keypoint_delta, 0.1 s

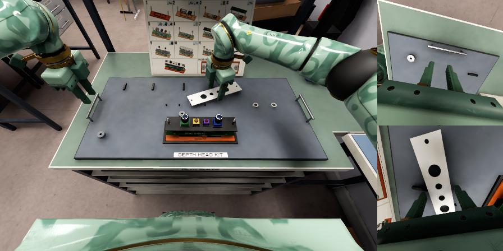R 105 410 415, 0 100 1, 38 1 -93, 66. L -320 344 326, -1 100 -1, 2 1 100, 29. Base. Head 0 58. Camera 452, 0 85 53, 100 0 0

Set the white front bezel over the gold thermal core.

R500507500 L500500500 E500499
